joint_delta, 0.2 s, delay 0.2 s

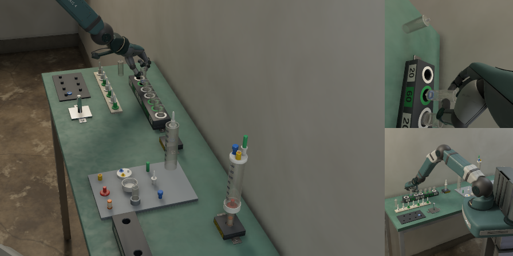R joints 55 63 79 -11 -43, 462 -600 79, -16 -50 -85, 93 -37 5, 8, tips 18 30 107, 18 62 108, 6 44 68. Torso joints 771. Base. Camera -1209 -820 980, 83 2 -56, 6 -100 6

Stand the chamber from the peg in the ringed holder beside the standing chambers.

R499532483483499498t500501499i500497499m500500500 B500500500
